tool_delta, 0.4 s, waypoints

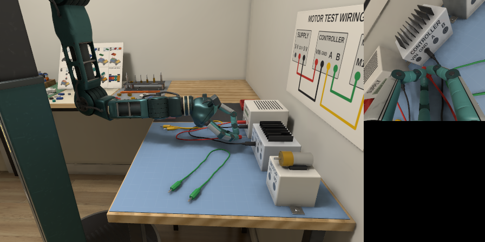R 151 314 633, 79 59 -17, -61 77 -17, 4, tips 0 -4 147, 11 7 151, -12 7 151. Base. Camera 364, -1 39 92, 100 3 0

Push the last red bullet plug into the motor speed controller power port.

R500501501500500500496t500501499i485493491m515493491 B500500500
